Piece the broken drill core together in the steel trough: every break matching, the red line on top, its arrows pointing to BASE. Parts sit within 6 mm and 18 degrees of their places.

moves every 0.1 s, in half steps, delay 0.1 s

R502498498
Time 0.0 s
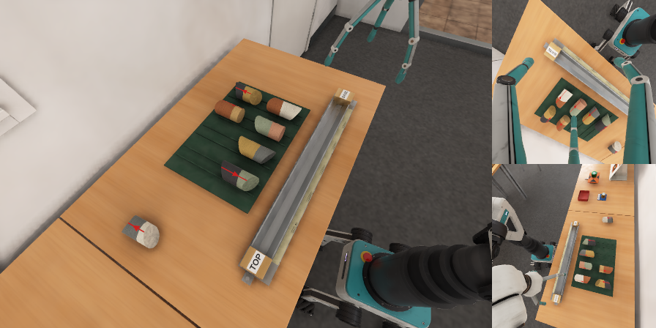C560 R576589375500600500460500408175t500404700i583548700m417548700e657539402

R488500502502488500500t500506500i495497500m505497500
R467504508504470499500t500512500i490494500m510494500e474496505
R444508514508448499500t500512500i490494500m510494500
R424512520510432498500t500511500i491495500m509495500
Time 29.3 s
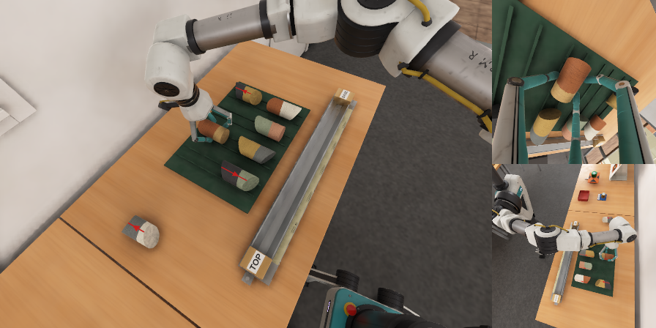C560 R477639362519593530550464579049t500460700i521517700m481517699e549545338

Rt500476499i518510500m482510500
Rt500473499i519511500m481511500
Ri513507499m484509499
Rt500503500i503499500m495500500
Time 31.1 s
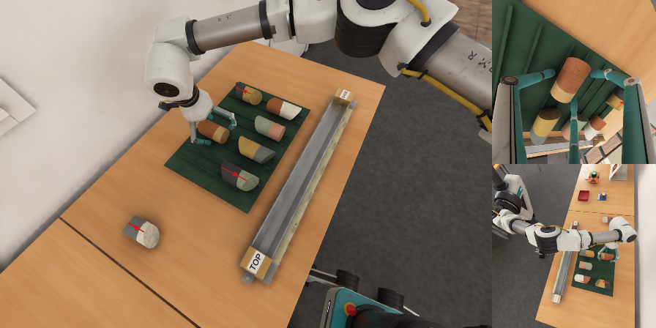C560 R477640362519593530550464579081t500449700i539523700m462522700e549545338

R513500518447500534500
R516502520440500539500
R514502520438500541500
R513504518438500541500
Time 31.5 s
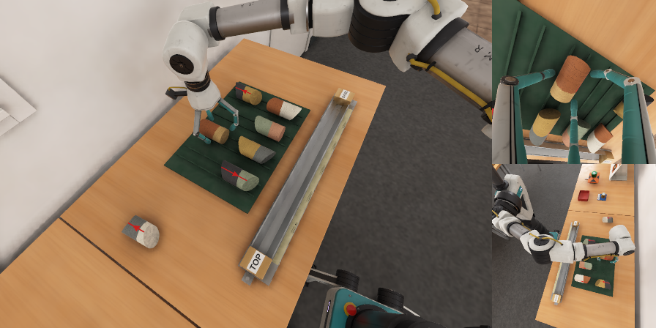C560 R477641363507599509553489584081t500449700i539523700m462522700e560548347

R511506518438498541500
R511508516440498541500
R508506513455500530500
hold
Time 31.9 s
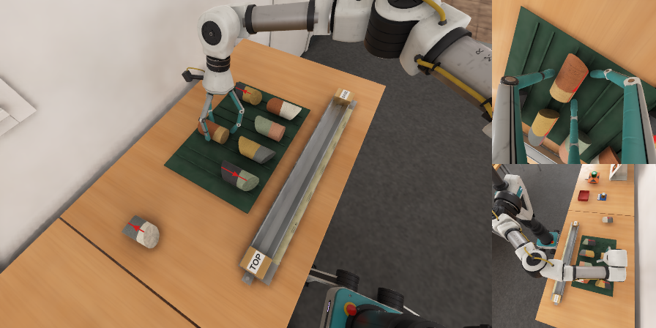C560 R478642363486596477551527582081t500449700i539523700m462522700e573558355

hold
R501496496497500505500
hold
hold
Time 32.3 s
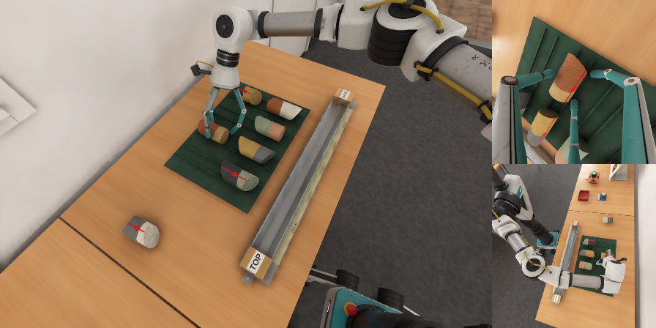C560 R477642364479592466549540578081t500449700i539523700m462522700e577563356

hold
Rt500515500i490494500m511493500
R502496498t500517501i487492502m516491500
Rt500526497i479488497m522487497
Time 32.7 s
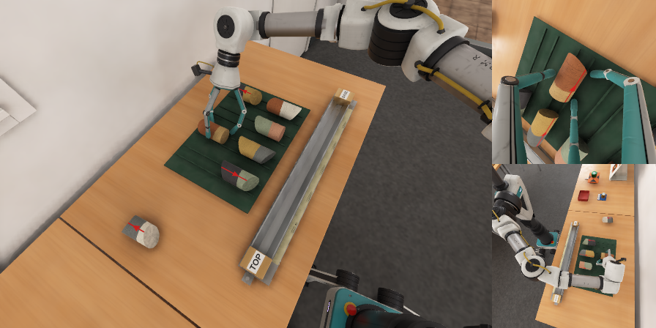C560 R478642364478591466548541578076t500452700i537522700m463521700e577563356

Rt500527495i478487495m522487494
Rt500527495i478485493m521484493
Ri481480492m518479492
Ri484475491m515474491
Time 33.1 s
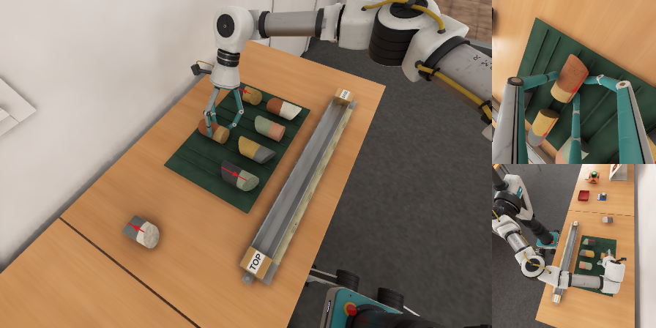C560 R477642363478591466548541578047t500460700i518517699m482517698e577563356

Ri487471491m513472491
Ri487472491m513472491
Ri487472490m513472490
hold
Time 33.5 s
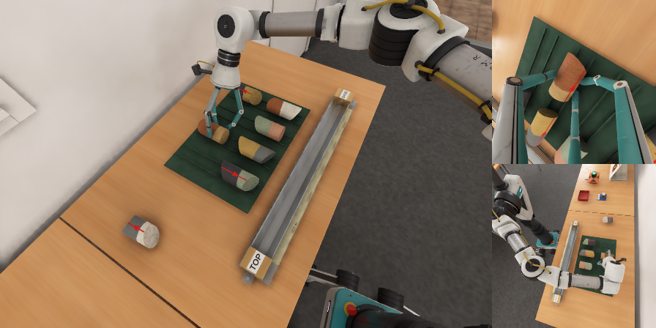C560 R478642364478591466548541578043t500455701i515512697m485512697e577563356

hold
hold
R498488490516500489500
R498480486533500480500
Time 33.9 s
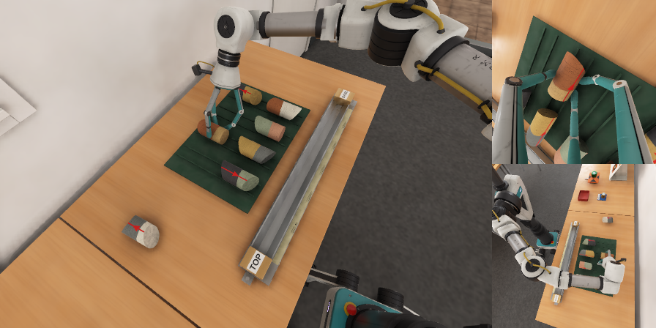C560 R478642364478592466548540578043t500453701i515510697m485510697e577563356

R495474481546500472500
R493474481553500466500
R493478483553500466500
R491480483553500468500
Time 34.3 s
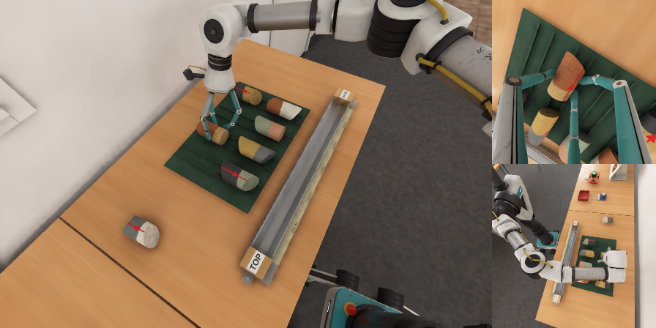C560 R478641363490598483552519583043t500452701i515509696m485509697e572556354

R493484485551500469500
R493488485550500471500e417462444
R493492485548500471500e412468437
R493494485544500474500e413480436
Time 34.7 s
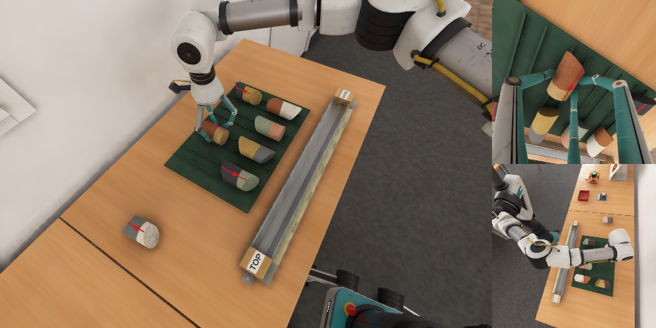C560 R478639363506599510552488584042t500451701i514508696m485508696e561548347

R494498489533502480500
hold
hold
hold
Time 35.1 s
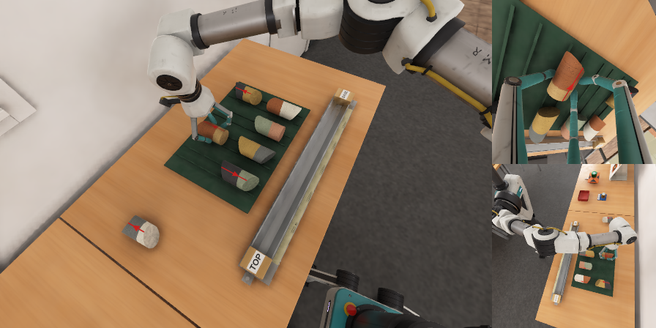C560 R477638363518594529550466580042t500451701i514508696m485508696e551545339

hold
hold
Rt500484499i515509500m484509501
Rt500476498
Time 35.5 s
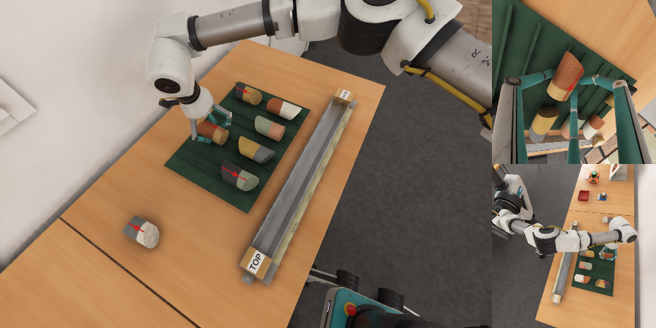C560 R477638363519594530550465579042t500451701i514508696m485508696e550545339

Rt500473498
Rt500491499i516510500m484511500
Rt500510501i514508501m486509500
Rt500517501i509505502m492505501
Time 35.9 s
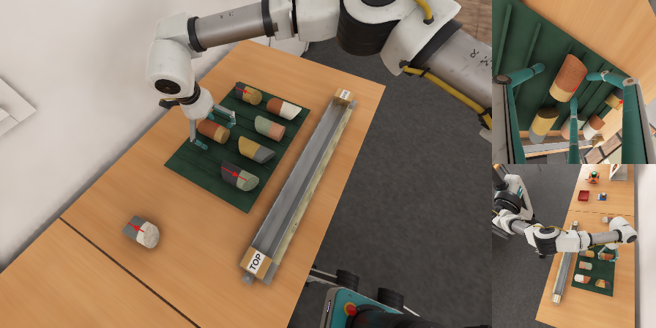C560 R477639363519594530550465579088t500428700i534520696m465520697e550545339

Rt500514500m499500502
Ri499499502
Rt500504499
hold
hold
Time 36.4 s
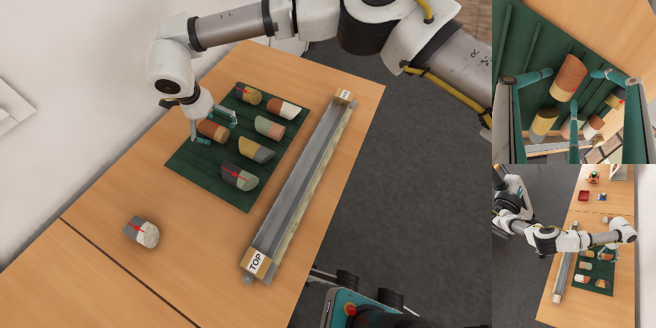C560 R477639363519594530550465579083t500446699i539523699m461522699e550545339

hold
R506498501485498509500
R511498506471498519500
R514500512456500528500
R517502513451500531500
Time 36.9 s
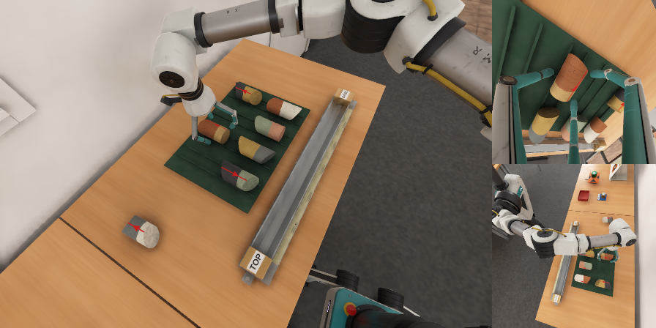C560 R477639363514596523551473582083t500446699i539522699m461522699e553545341

R515504514449500533500
R512506512449500533500
R512506512447500534500
R512508512447500534500
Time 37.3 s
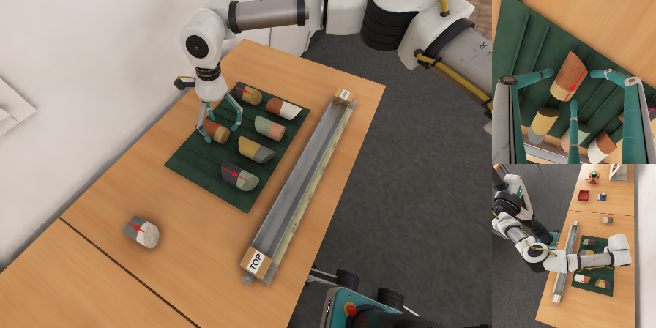C560 R478640363498600496553504585083t500446699i539522699m461522699e566550351

R512510510447500534500
R512510510451500533500
R509506506464500525500
hold
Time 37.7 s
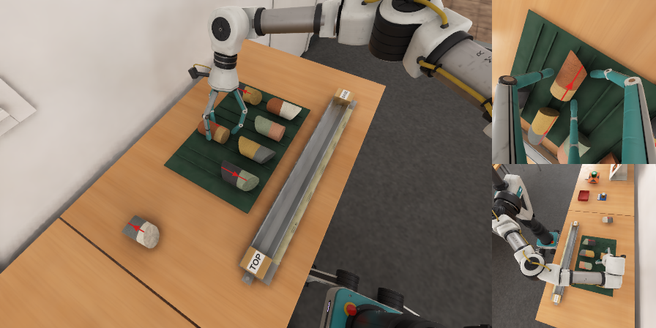C560 R479642363482594470549535579083t500446699i539522699m461522699e576560356

hold
hold
hold
hold
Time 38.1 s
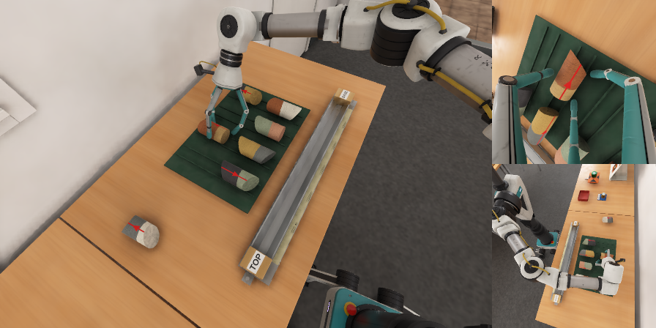C560 R479642363477590464548543577083t500446699i539522699m461522699e579564357

Rt500520500i484491501m516491501
Rt500519501i480488498m520488498
Rt500527496i479488497m520488497
Rt500527495i479487494m521487494
Ri479483492m520484493
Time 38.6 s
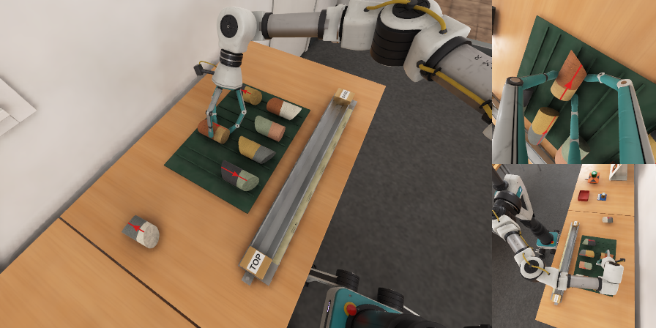C560 R479642363477590464548543577053t500457700i523516699m477516699e579564357

Ri483480493m518481493
Ri492482495m508483495
Rt500527496i497484497m504485497
Rt500527495i499485497m501486497
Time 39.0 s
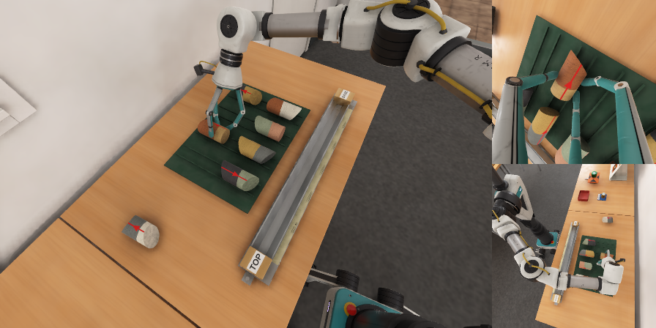C560 R479642363477590464548543577043t500457700i514514697m485514697e579564357

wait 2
R502480498
R502458498500502500500
R503424493502510498500
R507394482504520497500
R517390458509532494500e549436514
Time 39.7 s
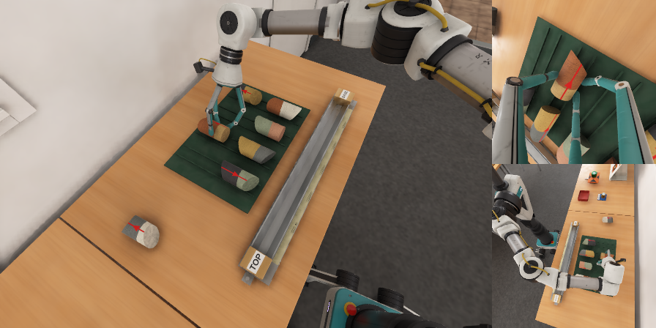C560 R479639364477591464549542576044t500458700i515515697m484515697e580562357

R529404432511542492500e564432515
R542434395512554488500
R553460367514562485500
R560480345513570483500
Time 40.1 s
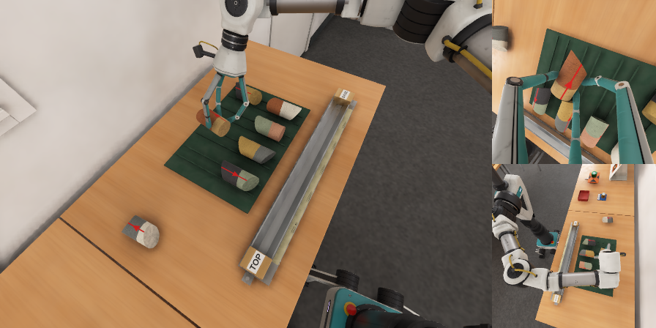C560 R482625357475593474564536568044t500458700i515515697m485515697e589552360

R562488337513572481500
R564492334511576480500
R564492334508576478500e467446484
R564494334506576477500
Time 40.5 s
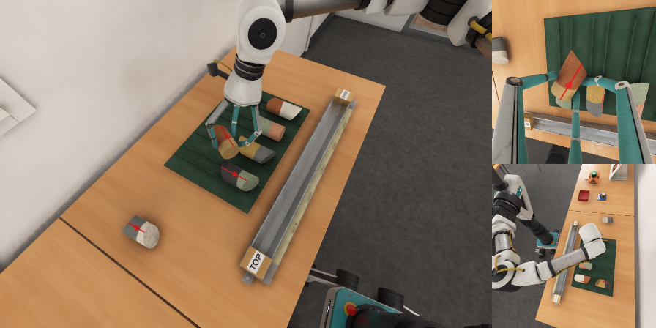C560 R491623334477597490587525542044t500458700i515515697m484515697e594544360

R562494337504576475500
R563494339502576475500
R563496341499576474500e411454457
R561494343497576474500e410458453
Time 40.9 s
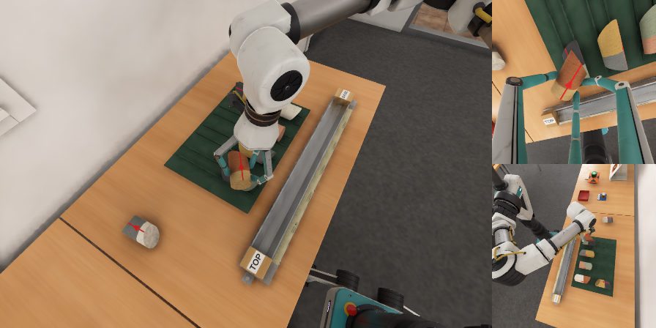C560 R501623311487599500599513505044t500458700i515515697m484515697e585536356

R560496347496574476500e414466452
R555498362494568479500e428474458
R548500382493558481500e440480462
R539504410493546485500e457494475
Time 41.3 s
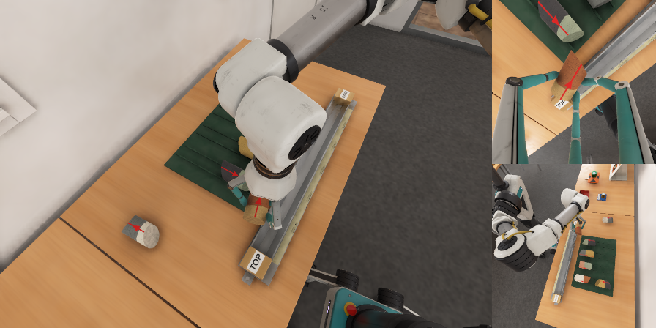C560 R510623288500600501595500468044t500458700i515515697m484515697e571529348

R528508438494532489500e471502483
R516508465497520494500
hold
hold
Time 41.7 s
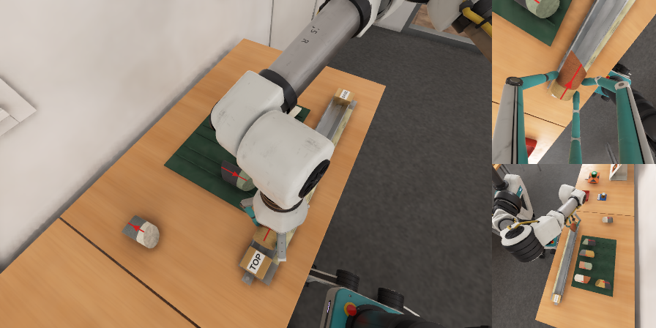C560 R516624276507600497586493449044t500458700i515515697m484515697e565528344

hold
hold
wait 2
R499514496
R499532496502500502500
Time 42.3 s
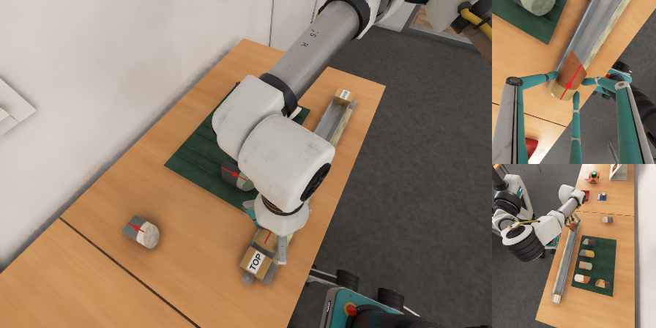C560 R516625275507600497585493447044t500458700i515515697m484515697e565528344

R499552494504500501500
R499562494
R499556492
R499546492
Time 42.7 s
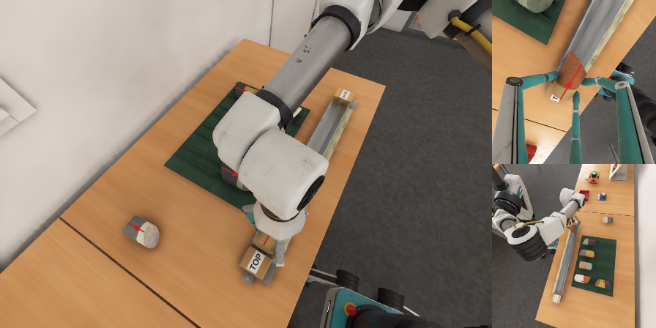C560 R516631275506600498585494447044t500458700i515515697m484515697e562531344

R499534494
R501524496
R502514498
hold
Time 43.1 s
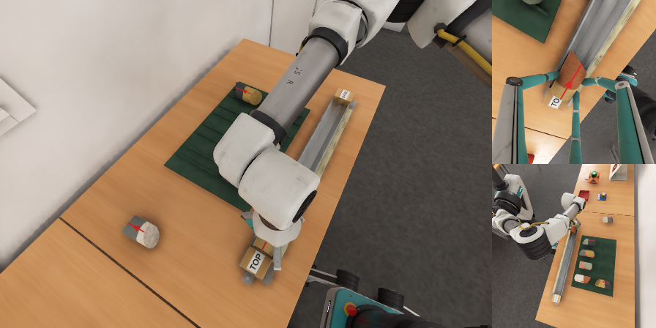C560 R515638275506600498585494447044t500458700i515515697m484515697e559534343

hold
hold
hold
R501496496502500500500t500482499i517510500m483510500
Rt500476499i517510501m483510501
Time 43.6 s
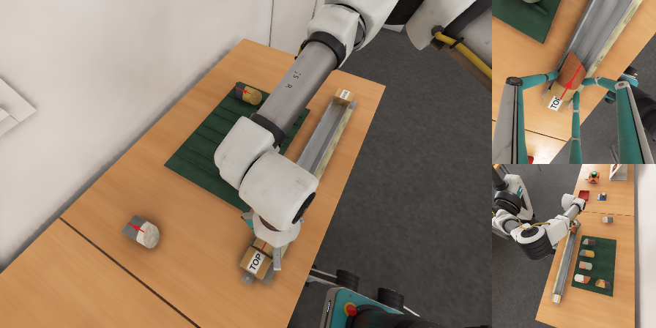C560 R515640275506600498585494447044t500458700i515515697m484515697e559535343

Rt500474499i518511501m482511501
R502500498t500491500i520510500m481510500
Rt500509500i511503501m489502501
Rt500514500i505499501m495498501
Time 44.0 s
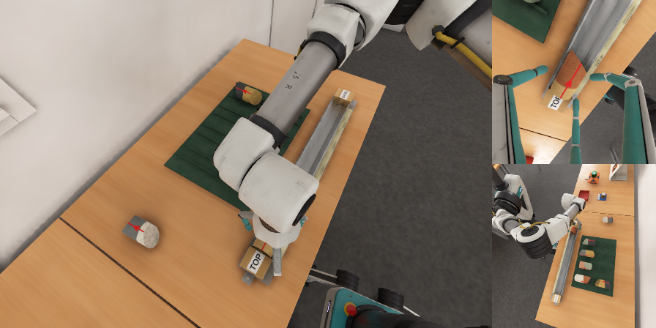C560 R515639275506600499585494447091t500433699i536526698m464526697e559534343

Rt500511500i498496502m502496502
Rt500505500i498496501m502497501
hold
Rt500501500
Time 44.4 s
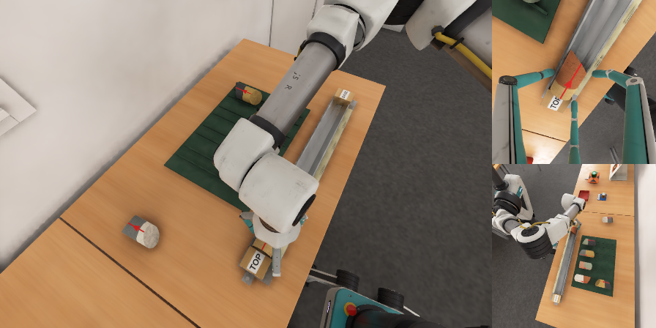C560 R515640275506600499585494447085t500448699i541524699m459524699e559534343

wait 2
R500474500
R499452504500502500500
R501432526498510498500e544474521
R506430554497522496500
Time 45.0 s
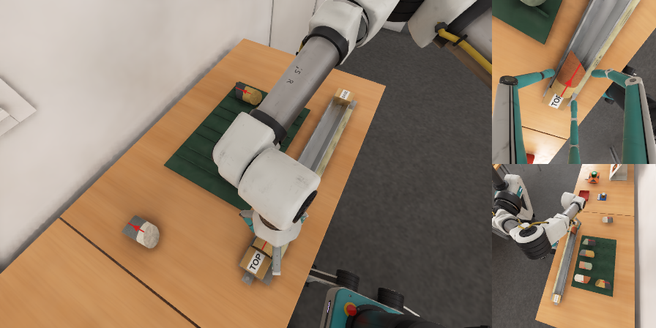C560 R515636275506600499584494447085t500448699i541524699m459524699e560534343

R515444595493538493500
R523464632492552491500
R528480660488562490500e645534572
R533488673488568490500e650540565
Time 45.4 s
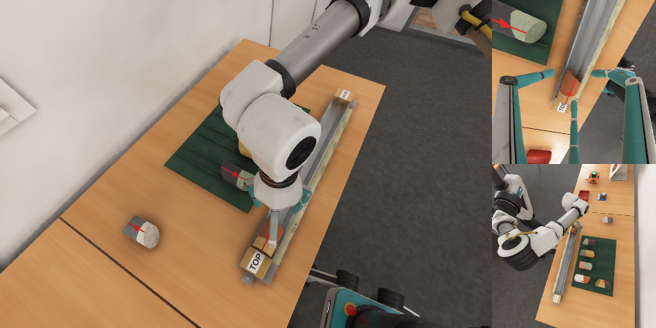C560 R517628289509599494573490432085t500448699i541524699m459524699e572532349

R536490678486570490500e648546553
R536492678486572492500e642558544
R538492680486572492500e634566533
R538494678487572494500
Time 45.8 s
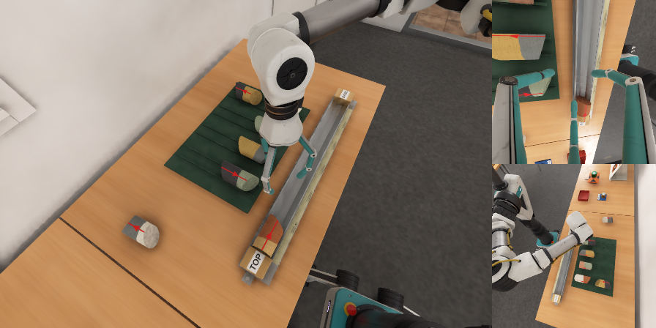C560 R522627315509598483543481412085t500448699i541524699m459524699e594538359

R538492680485572497500
R540492678486570499500
R540492680486570499500
R542492679486570500500
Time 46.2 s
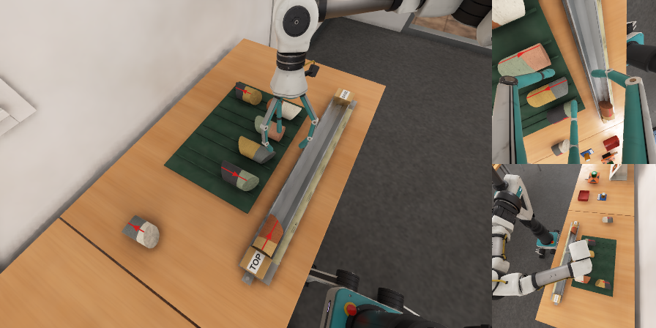C560 R527626342503596472507472404085t500448699i541524699m459524699e612547362

R542494677486572502500e555526500
R543494673487570504500e544520498
R538494658489564504500
R533494638491556506500
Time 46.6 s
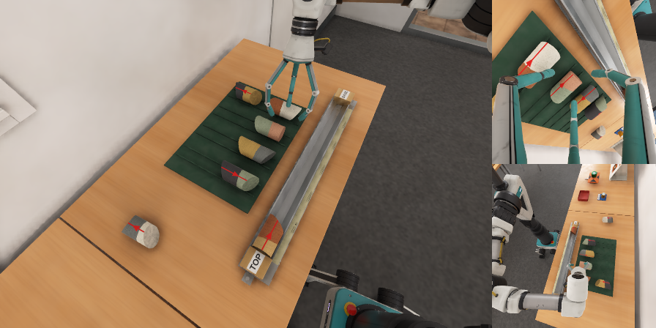C560 R532625369490593465473464411085t500448699i541524699m459524699e622552362

R524500603493544505500
R517504572496532503500
R511504539498520502500
hold
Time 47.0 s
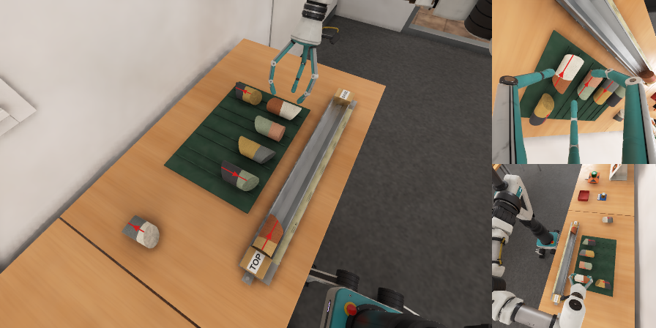C560 R535625385480591464454459421085t500448699i541524699m459524699e625554362

R503498506
hold
hold
hold
R496516489
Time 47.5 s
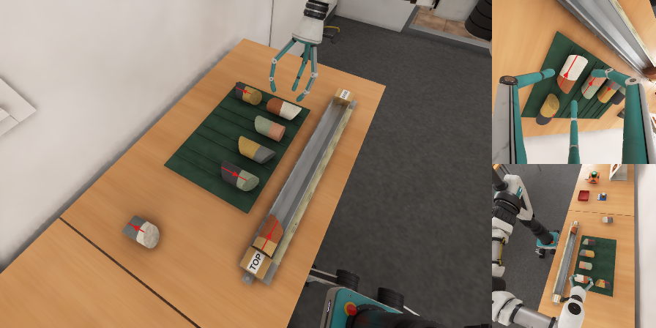C560 R535626387479591465452459422085t500448699i541524699m459524699e626554362

R492536479
R487558470
R486568468
R487562472
